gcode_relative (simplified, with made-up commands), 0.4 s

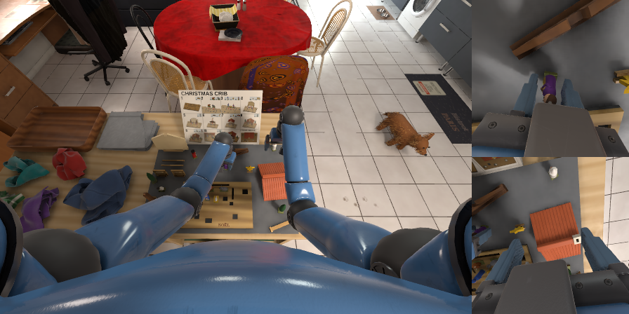R 553 -186 210, 10 0 -99, 0 -100 0, 94. L 548 50 42, 0 0 -100, -35 -94 0, 40. Base. Head 0 60. Camera 97 0 910, 50 0 -87, 0 -100 0

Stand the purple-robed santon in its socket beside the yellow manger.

T2 G91 G1 X0.0 Y0.0 Z0.0 A0.0 B0.0 C0.0 S0.0
